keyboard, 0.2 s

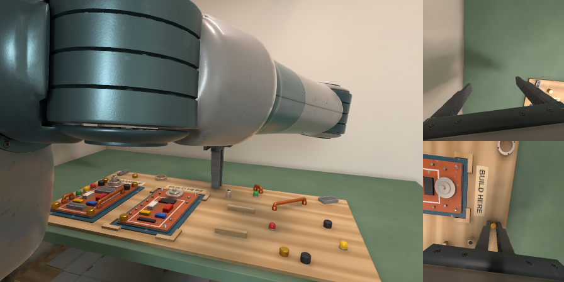R 24 305 824, 0 100 0, 32 0 95, 17. L -475 216 1012, 0 100 0, 100 0 -5, 128. Base. Camera 328, 1 20 98, 100 -3 0

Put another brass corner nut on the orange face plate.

R> r18 q8 x17
